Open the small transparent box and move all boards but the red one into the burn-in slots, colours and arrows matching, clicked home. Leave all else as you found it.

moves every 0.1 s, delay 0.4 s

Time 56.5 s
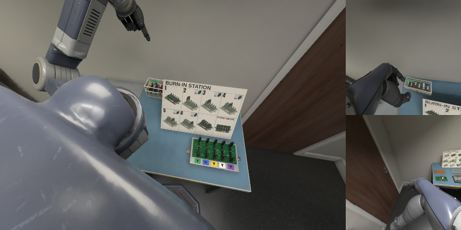C556 R636536223507567574599504487096t515488623i521606624m504606625r487607622l472604602e596568149 L468565383531595510542496409020t515478624i515429625m506456575r490460566l478461560e411567323 E545556

L503540512495484508500e509490512
L506540511495485507500e510479513
L508540510495485507500e515475517
L509540509494485506500e522480520
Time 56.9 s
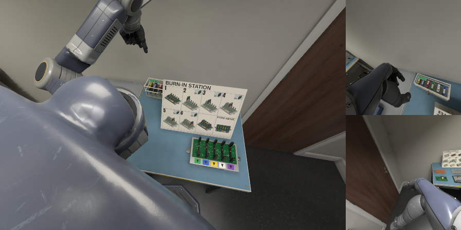C556 R636537223507567574599504487096t515488623i521606624m504606625r487607622l472604602e596568149 L463580389518598510560497420021t515478624i515429625m506456575r490460566l478461560e412568324 E545556

L509539510495486505500e527495522
L509540510495487505500e529509521
L509540510494488504500e531515520
L510540510494488504500e533519518
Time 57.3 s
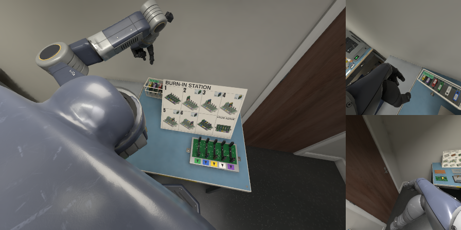C556 R636536223507567574599504487096t515488623i521606624m504606625r487607622l472604602e596568149 L466601394505600503579498439021t515478624i515429625m506456575r490460566l478461560e421559333 E545556

L509541509495488503500e534521516
L508541508495489503500e531520511
L506541506495491502500e530521509
L505541504496492502500e528520506
